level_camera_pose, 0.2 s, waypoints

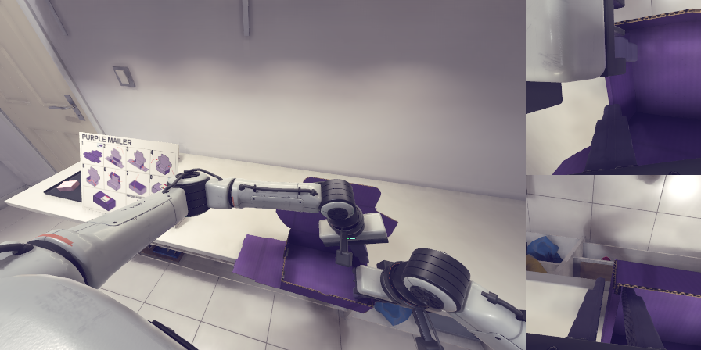R 260 522 170, 6 97 23, -97 0 25, 24. L 269 467 240, 51 86 1, -84 49 22, 0. Base. Head 26 38. Camera 551, 0 62 79, 100 0 0
R565631292506597523403500525024 L567617310551586501416549522000 B500500500 E500500

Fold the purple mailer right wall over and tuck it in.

R565631293506597523403500525024 L567613310548588502414547522000
